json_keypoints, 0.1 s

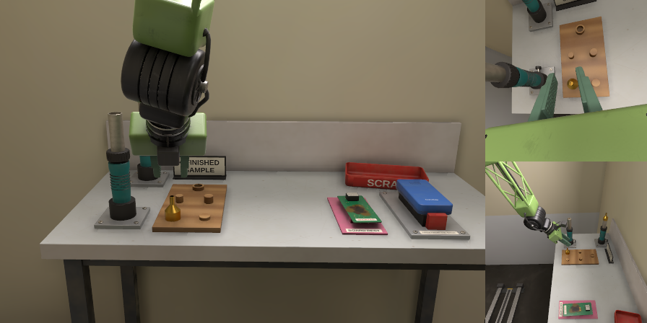R 859 15 92, 60 -26 -76, -44 -90 -4, 34. Camera 179 312 340, 80 -52 -30, -55 -84 0
{"arm": {"points": [787.7, 46.1, 182.8, 870.9, 38.8, 92.5, 847.3, -9.2, 90.6]}}

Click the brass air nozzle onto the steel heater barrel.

{"arm": {"points": [787.8, 50.7, 163.0, 871.9, 36.7, 74.5, 846.7, -10.5, 74.1]}}
